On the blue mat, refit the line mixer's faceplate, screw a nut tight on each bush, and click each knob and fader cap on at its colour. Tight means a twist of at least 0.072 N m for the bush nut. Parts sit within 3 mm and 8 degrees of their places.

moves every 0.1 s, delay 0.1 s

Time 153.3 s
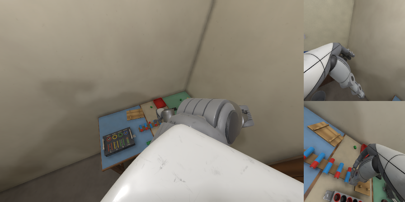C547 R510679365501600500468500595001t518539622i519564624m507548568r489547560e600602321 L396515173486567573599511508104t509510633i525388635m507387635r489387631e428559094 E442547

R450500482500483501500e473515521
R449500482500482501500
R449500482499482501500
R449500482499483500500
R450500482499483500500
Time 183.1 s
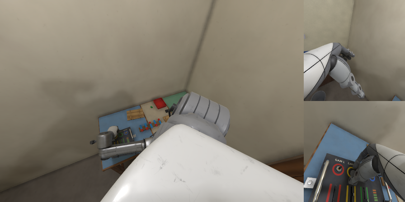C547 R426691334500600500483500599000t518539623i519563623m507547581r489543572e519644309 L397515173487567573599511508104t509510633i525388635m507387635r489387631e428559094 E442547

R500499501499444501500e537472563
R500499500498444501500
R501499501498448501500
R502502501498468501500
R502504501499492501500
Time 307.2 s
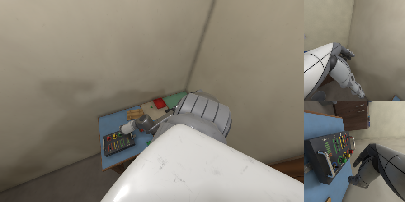C547 R450674343458571556419499441019t515526634i516575636m507547579r489544570e569606351 L396515173487567573599511508104t509510633i525388635m506387635r489387631e428559094 E442547

R546500524497511499500t500501500m500500501
R546500524497512499500
R546500524497512499500e533483481
R547500524498512498500
R546500524498512498500
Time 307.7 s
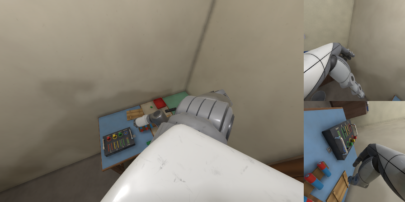C547 R475674357472576559409497460019t515526634i516577636m507547580r489544572e589597343 L396515173487567573599511508104t509510633i525388635m506387635r489387631e428559094 E442547

R545500524497512499500
R546500524497512499500
R545500523498512499500
R545500524498512498500
R546501524498512498500
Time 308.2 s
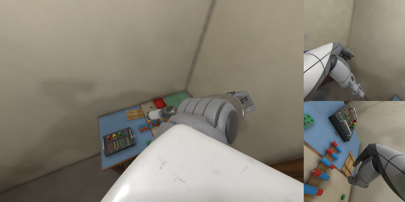C547 R500674370487580558402498481019t515526634i516577636m507547580r489544572e603589331 L396515173487567573599511508104t509510633i525388635m507387635r489387631e428559094 E442547

R545500524498511499500
R546500525497511500500
R545500524497512500500
R545500524497512500500
R545500525497512500500
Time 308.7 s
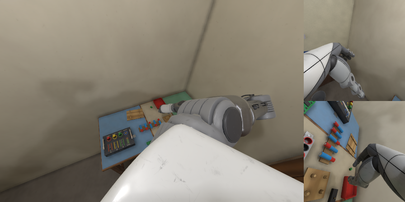C547 R526674384500584555400499502019t515526634i516577636m507547580r489544572e611584320 L396515173486567573599511508104t509510633i525388635m506387635r489387631e428559094 E442547

R545500525498512501500
R545500525498512501500
R545500524497511500500
R546500524497511500500
R545500524497512500500
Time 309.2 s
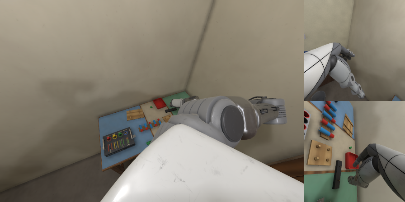C547 R551674397510587548403498524019t515526634i516577636m507547580r489544572e615581314 L396515173486567573599511508104t509510633i525388635m506387635r489387631e428559094 E442547

R545500525497512500500
R545500525497512500500
R545500525497512501500
R544501524497512501500
R541505523497511500500
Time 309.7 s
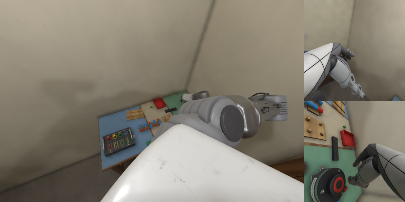C547 R576674411518590539411499545019t515526634i516577636m507547580r489544572e615578317 L396515173486567573599511508104t509510633i525388635m507387635r489387631e427559094 E442547

R537512521498511500500
R531520518498511500500
R523531512498510501500e484530508
R514532508498509501500e483531506
R506522503499506500500
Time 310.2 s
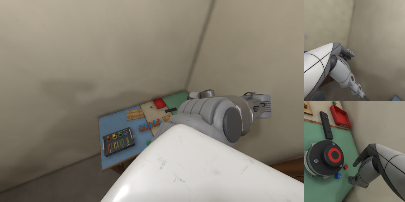C547 R595683421523593530421499562019t515526634i516577636m507547580r489544572e609586323 L396515173486567573599511508104t509510633i525388635m507387635r489387631e427559094 E442547

R502510501
hold
hold
hold
hold
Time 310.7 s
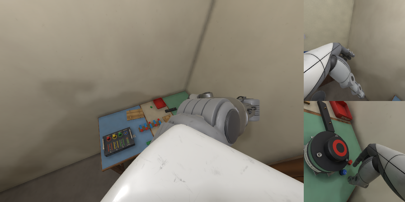C547 R597689422524593528425500566019t515526634i516577636m507547580r489544572e605591324 L396515173486567573599511508104t509510633i525388635m507387635r489387631e427559094 E442547

hold
hold
R499500499
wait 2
R499507500
R499516501
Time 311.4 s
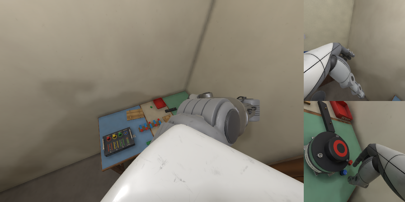C547 R597690422524593528425500566019t515526634i516577636m507547580r489544572e605591324 L396515173486567573599511508104t509510633i525388635m507387635r489387631e427559094 E442547

R500518501
R500516501
R500512500
R500508499
hold
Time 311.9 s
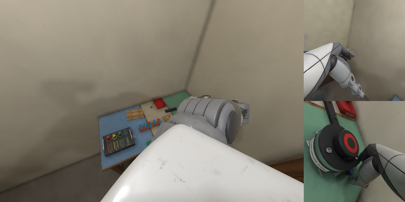C547 R597698422524593528425500566019t515526634i516577636m507547580r489544572e600599325 L396515173486567573599511508104t509510633i525388635m507387635r489387631e427559094 E442547

R500501499
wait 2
Ri500498500
R500499501t500503501i500494500
hold
Rt500504501i500494500
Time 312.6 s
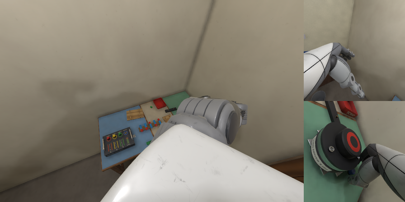C547 R597699422524593528425500566017t515527634i516574636m507547580r489544572e599601325 L396515173486567573599511508104t509510633i525388635m507387635r489387631e427559094 E442547

Rt501505500i501494500
Rt501506500i501494500
Rt501506500i501494500
Rt501505500i500494500
Rt502507498i501492497m500500499r500500499
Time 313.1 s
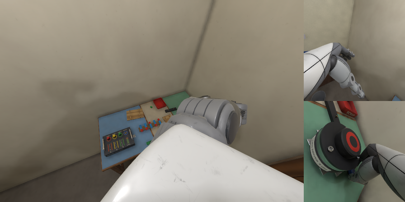C547 R597699422524593528425500566007t516534635i517566637m507547580r489544572e599601325 L396515173486567573599511508104t509510633i525388635m507387635r489387631e427559094 E442547

Rt503515494i503484493m500500496r500500497
Rt504522492i504478490
R500498500m500500497r500500497
R500495500m500500497r500500497
R500488500m500500497r500500497
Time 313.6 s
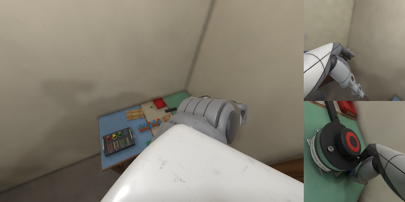C547 R597699422524593528425500566004t516535634i519564636m507547576r489544569e599600325 L396515173486567573599511508104t509510633i525388635m507387635r489387631e427559094 E442547

R500481499t502521493i502478492m500500497r500500497
R500476500t502521492m500500497r500501497
R500476500t502521492m500500497r500501497
R500484500t502521493i501478491m500500497r500501497
Rt502520493m500500497r500501497
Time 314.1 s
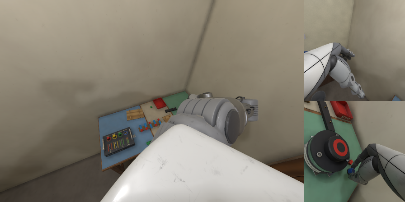C547 R597689422525593528425500566004t516536634i520564636m507547572r489545563e605591324 L396515173486567573599511508104t509510633i525388635m506387635r489387631e427559094 E442547

Rt503520493m500501497
Rt502520493r500501499
R498496499500499500500t502520493m500501499
R492479495500493500500t502520493
R484463491500487500500t502520493
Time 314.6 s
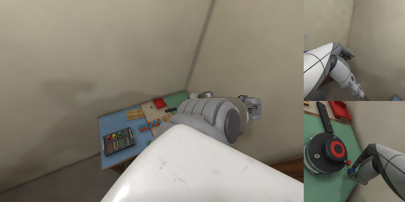C547 R597687422524593528424500565004t516536634i517564636m507548568r489546560e606589324 L396515173486567573599511508104t509510633i525388635m507387635r489387631e427559094 E442547

R475465486500483500500t502520493
R467476482500482501500t502520493
R461487479499482501500t502520493
R457494477499482500500t502520493
R454499475500481500500t502520493
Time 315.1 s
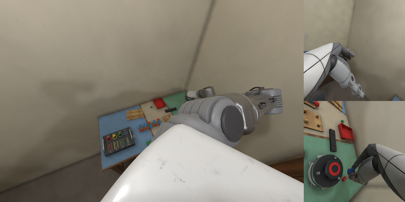C547 R582673414515593534409500541005t516536634i517564636m507549568r489546560e613575323 L396515173486567573599511508104t509510633i525388635m507387635r489387631e427559094 E442547

R453500475500481501500t502520493
R453499475499482501500t502520493
R453499475499482501500t501520493
R453500475499481501500t501520493
R453499476500481501500t501520493
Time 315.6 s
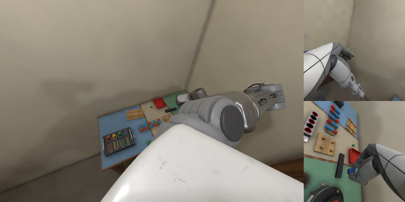C547 R557673401503593537400500508005t516536634i517564636m507549568r489546560e613572325 L396515173486567573599511508104t509510633i525388635m507387635r489387631e427559094 E442547

R453499476500482501500t501520493
R454500476499482500500t501520493e490502516
R454499476499481500500t501520493e487501520
R454499476499481501500t501520493e484498525
R453499476499482501500t501520493e482499526
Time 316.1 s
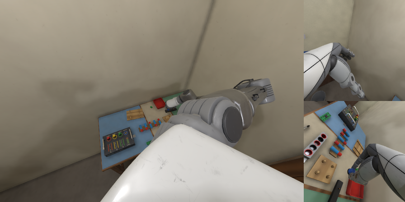C547 R531673387491593536404501473005t516536634i517564636m507549568r489546560e608572333 L396515173486567573599511508104t509510633i525388635m506387635r489387631e428559094 E442547

R453499476500482501500t501520493
R454499476500482500500t501520493
R454499476499482500500t501520493i504477490
R454499476499481500500t501520493
R454499477499481500500t501520493
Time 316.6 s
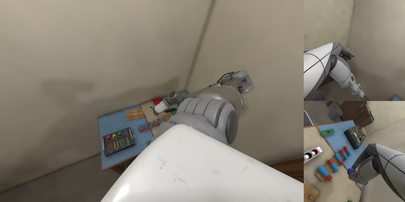C547 R506673374479593531418500443005t516535634i517564636m507549568r489546560e596572348 L396515173486567573599511508104t509510633i525388635m507387635r489387631e428559094 E442547

R454499477499482500500t501521493i504478491
R454499476499482501500t501521493i504479491
R453498476499482501500t501521493
R453498476499481500500t501521493
R454499477499481500500t501521492
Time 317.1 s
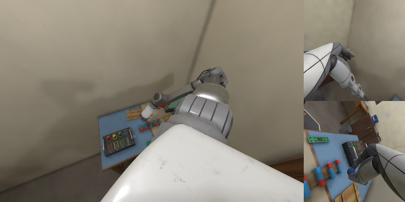C547 R480673360469593522442500419005t516535634i517563636m507549568r489546560e577576362 L396515173486567573599511508104t509510633i525388635m507387635r489387631e428559094 E442547

R454499477499482500500t501521492e457524513
R454500477500482500500t501521493e455524511
R457504478500483500500t501521493
R463512481500484500500t501521493
R470518484500485500500t501521493
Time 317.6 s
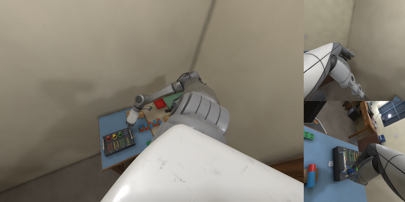C547 R456674347464593510473500404005t516535634i517563635m507549568r489546560e553588369 L396515173486567573599511508104t509510633i525388635m507387635r489387631e428559094 E442547

R482514490499490500500t501521493
R492507495500495500500t501522493
Rt501522493
R501500499t501522493
Rt501522493
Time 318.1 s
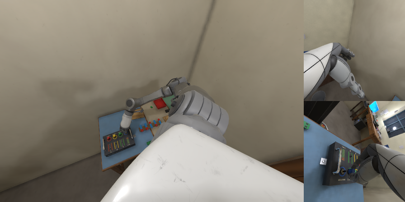C547 R446680342463593504489500401005t516535634i517563635m507549568r489546560e541596369 L396515173487567573599511508104t509510633i525388635m507387635r489387631e428559094 E442547

Rt501522492
Rt501522492
Rt501522492
Rt500521493
Rt500521493
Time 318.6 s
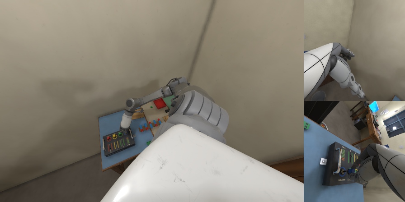C547 R446680342463593504488500401005t516535634i517563635m507549568r489546560e540596369 L396515173487567573599511508104t509510633i525388635m507387635r489387631e428559094 E442547

R502499500t500521493
R503499500t500521493
Rt500521492
Rt500521492
Rt500521492
Rt500521493
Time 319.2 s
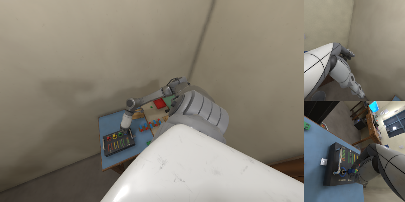C547 R447680342463593504488500401005t516535634i517563635m507549568r489546560e541595369 L396515173487567573599511508104t509510633i525388635m507387635r489387631e428559094 E442547

R501501500t501528489i505472487
R501503499t502530488i506470486
R501504498t502530488
R501505499t502530488
R501505499t502531488
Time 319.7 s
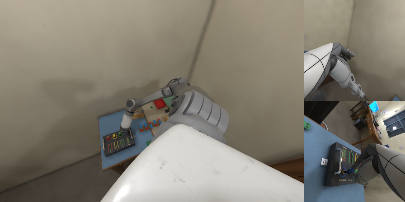C547 R447681342463593504488500401005t516535634i517563635m507549568r489546560e541596368 L396515173487567573599511508104t509510633i525388635m507387635r489387631e428559094 E442547

R501505499t502531488
R501505500t502531487
R501505500t502530487i506470485
R501505500t501530487
R501505500t501530488
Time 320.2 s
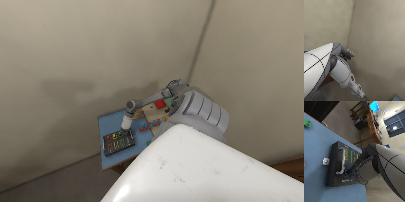C547 R447684341463593504488500401004t516535634i517563636m507549568r489546560e540598367 L396515173487567573599511508104t509510633i525388635m507387635r489387631e428559094 E442547

R501506500t501529488i506469485
R501506501t501529488
R501504501t501529488
R502501500500500500500t501529488
Rt501529488
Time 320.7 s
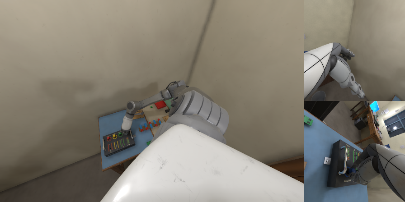C547 R447687341463593504488500401004t516536634i517563636m507549568r489546560e539600366 L396515173487567573599511508104t509510633i525388635m507387635r489387631e428559094 E442547

Rt501529488
Rt500526490i505472487
Rt500512496i502487495
R501500501t500499500i499500500
R501499501i500501500
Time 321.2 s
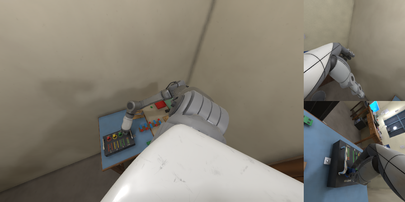C547 R447687341463593504488500401005t516535634i517564636m507549568r489546560e540600366 L396515173487567573599511508104t509510633i525388635m507387635r489387631e428559094 E442547

hold
R501497500t500499500i500500499
R501494500t500498500i500501500
R501491500t499495500i499505500m500500502r500499502
R500488499t499494500i499508500r500498505
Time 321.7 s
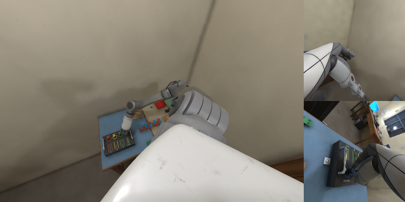C547 R447686341463593504488500401009t516533634i517567636m507549568r489546560e540599367 L396515173487567573599511508104t509510633i525388635m507387635r489387631e428559094 E442547

R500490499t499497500i499505499m500499507r500497507
Rm500497506r500499506
Rm500499507r500500505
Ri500499500m500500506
Rt500501500i500501500r500500503
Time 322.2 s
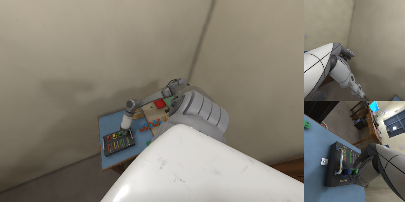C547 R446682341463593504488500401015t515528634i516573635m507546575r489544569e540597368 L396515173487567573599511508104t509510633i525388635m507387635r489387631e428559094 E442547

Rt500504500i500497500
Rt501504500i500496500r500500501
Rt500504500
Rt500504500i500496500
Ri500496500
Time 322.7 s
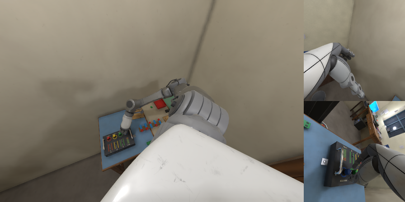C547 R446682341463593504488500401010t516532634i516570635m507547580r489544572e540597368 L396515173487567573599511508104t509510633i525388635m506387635r489387631e428559094 E442547

Rt501503500i501496500
Rt501504500i501496500
Ri500496500
Rt501503500i500496500
Rt500503500i500496500
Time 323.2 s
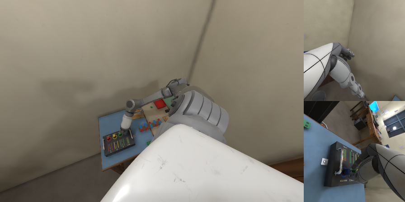C547 R446682341463593504488500401002t516538634i517564635m507547580r489544572e540597368 L396515173487567573599511508104t509510633i525388635m507387635r489387631e428559094 E442547

Rt501503500i501496500
Rt501503500i501496500
Rt501503500i501495500
Rt500503500i500496500
Rt501503501i500497500
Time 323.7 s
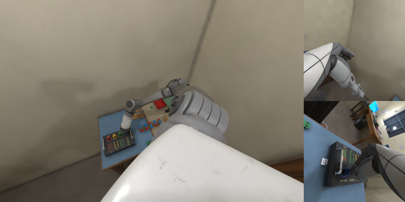C547 R446682341463593504488500401000t517542634i518558636m507547580r489544572e540597368 L396515173487567573599511508104t509510633i525388635m507387635r489387631e428559094 E442547

Rt500501500
R501501500t501510497i502489496m500500499r500500498
R501504500t502519493i504480492m500500497r500500497
R502506499t502520492i503480491m500500496r500500497
R502509500t501511496i502489496r500500497
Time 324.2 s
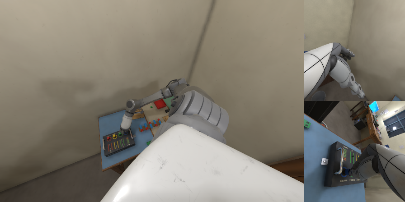C547 R446683341463593504489500401000t517544635i518555635m507547579r489544570e540598368 L396515173487567573599511508104t509510633i525388635m507387635r489387631e428559094 E442547

R502511501t500505498i501494498m500500497r500500497
R503514501t502517493i502483493m500500497r500500497
R502515501t503529487i505473487m500500497r500501497
Rt504532485i505470484m500500497r500501497
R503510502t504532485i504471484m500500497r500501497
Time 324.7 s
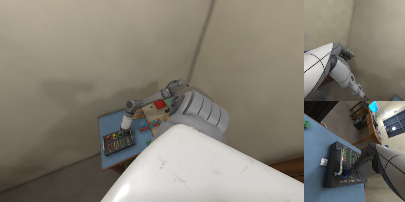C547 R445683342462592504488499401000t517543635i520552635m507547573r489544565e539599368 L396515173486567573599511508104t509510633i525388635m507387635r489387631e428559095 E442547

R502504503t504533484m500500497r500501497
R501499503t504533484m500501497
R501496502t501507499i500498500m500501499r500501500
R501495501t501510497i501494498m500500503r500499503
Rt503527489i504477489r500499503
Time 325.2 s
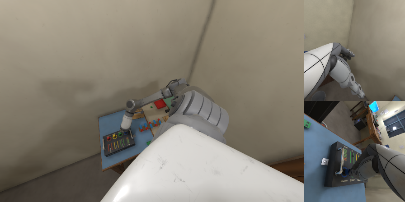C547 R447683341463593504488500401000t517543635i518554635m507548569r489546561e540597368 L396515173487567573599511508104t509510633i525388635m507387635r489387631e428559094 E442547

Rt504530486i506472486m500500501r500500501
Rt503525489i504476489m500501498r500501499
Rt503525490r500501498
Rt503525489
Rt504518493i503483493m500500499
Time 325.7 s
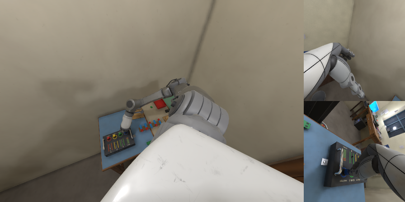C547 R447682341463593504488500401000t518545635i518555635m507548570r489546563e540597368 L396515173487567573599511508104t509510633i525388635m507387635r489387631e428559094 E442547

Rt502510496i501491496m500500497r500501497
Rt501506497i501495498
Rt501503498i501498499m500501498
R501499500m500500502r500499502
R501494500t500500499i500501500r500499503
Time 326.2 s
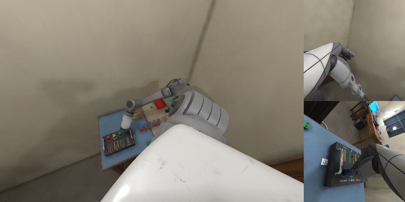C547 R447682341463593504488500401000t517544634i518556636m507549567r489547559e540597368 L396515173487567573599511508104t509510633i525388635m507387635r489387631e428559094 E442547

R501487500t499490500i499510501m500499506r500498506
R513489507500505500500t497482500i498521502m500500506r500497508
R531496518500513500500t497482500i498519500m500499506r500498508
R541501524500517500500t498489500
R543502524499518501500m500500502
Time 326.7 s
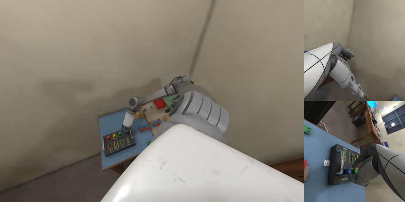C547 R453678345464593508479500402017t515528634i517574637m507548575r489543569e549592369 L396515173487567573599511508104t509510633i525388635m507387635r489387631e429559094 E443547

R541502524500518501500t500499500m500500502r500500501
R540502524500518500500t500501500i500499500m500500502
R538501523500518500500m499500502
R538501522501518500500m499500502
R538500522501518500500m500500502
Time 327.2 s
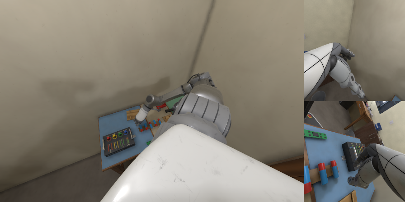C547 R474679359468593518448499415021t514525634i516577636m507547578r489543571e570584363 L396515173487567573599511508104t509510633i525388635m507387635r489387631e428559094 E442547

R538500522500518500500
R538500522500518500500
R538500522501518500500
R538500523501518500500
R537500523501518500500
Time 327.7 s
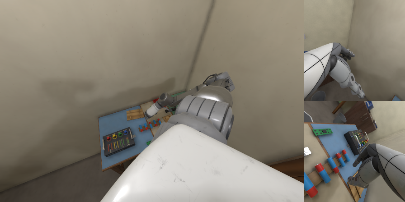C547 R495679372477593528422499437021t514525634i516577636m507547580r489543571e587579354 L396515173487567573599511508104t509510633i525388635m507387635r489387631e428559094 E442547

R537501523501518500500
R537501522501518500500
R537500523501519500500
R536500523501518500500
R537501523501518500500
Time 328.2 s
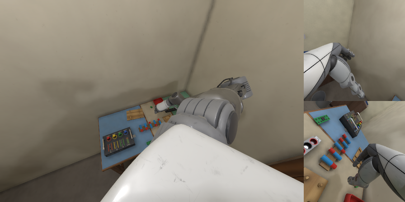C547 R516679386487593534405499467021t514525634i516577636m507547580r489543571e599578342 L396515173487567573599511508104t509510633i525388635m507387635r489387631e428559094 E442547

R537501523500518500500
R536500523500518499500
R536500523501519499500
R536500524501519500500
R537500524501518500500
